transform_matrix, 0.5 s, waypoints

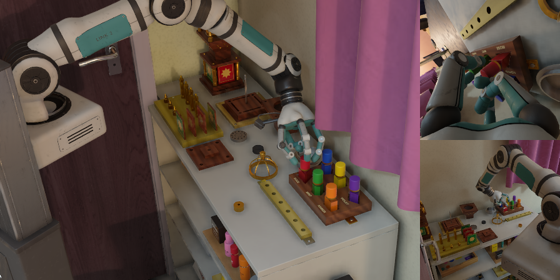R 549 -411 85, -42 -57 -71, 90 -38 -23, 31, tips 0 -27 146, -22 7 87, -9 -14 111, -16 21 147, -39 -13 146. Base. Camera -594 -1286 1115, 57 61 -55, 69 -72 -8
matrix: 0.137 0.897 -0.421 0.549 0.730 -0.379 -0.569 -0.411 -0.670 -0.229 -0.706 0.085; gripper: 0.031; thumb: 0.000 -0.027 0.146; index: -0.022 0.007 0.087; middle: -0.009 -0.014 0.111; ring: -0.016 0.021 0.147; little: -0.039 -0.013 0.146
base: 0.000 0.000 0.000

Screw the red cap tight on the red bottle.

matrix: -0.287 0.958 -0.027 0.543 0.680 0.184 -0.710 -0.411 -0.675 -0.222 -0.704 0.088; gripper: 0.032; index: -0.020 0.007 0.093; middle: -0.012 -0.016 0.105
